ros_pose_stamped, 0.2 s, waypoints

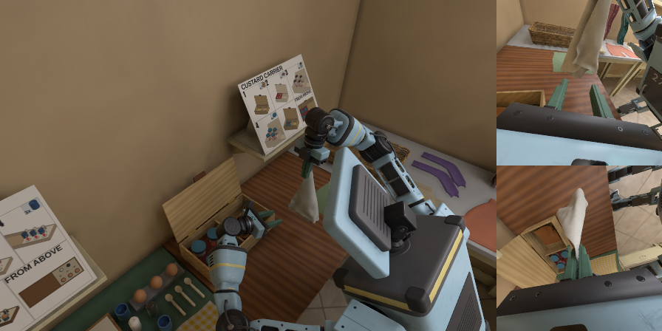R 481 -71 399, 0 17 -98, -99 14 2, 2. L 527 32 218, -26 -92 -30, -96 28 -1, 42. Base. Camera 82 678 1141, 51 -57 -65, -74 -67 0
right_pose: {position: {x: 0.4808, y: -0.0705, z: 0.3994}, orientation: {x: -0.651, y: 0.754, z: 0.066, w: 0.057}}
right_gripper: {position: 0.0018}
left_pose: {position: {x: 0.5268, y: 0.0319, z: 0.2180}, orientation: {x: 0.482, y: -0.646, z: 0.359, w: 0.472}}
left_gripper: {position: 0.0416}
base: {forward: 0.0000, left: 0.0000, turn_left: 0.000}

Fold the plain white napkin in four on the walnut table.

right_pose: {position: {x: 0.4808, y: -0.0706, z: 0.3994}, orientation: {x: -0.652, y: 0.753, z: 0.066, w: 0.057}}
right_gripper: {position: 0.0002}
left_pose: {position: {x: 0.5336, y: 0.0128, z: 0.2286}, orientation: {x: 0.468, y: -0.674, z: 0.330, w: 0.467}}
left_gripper: {position: 0.0386}
base: {forward: -0.0002, left: -0.0002, turn_left: 0.000}
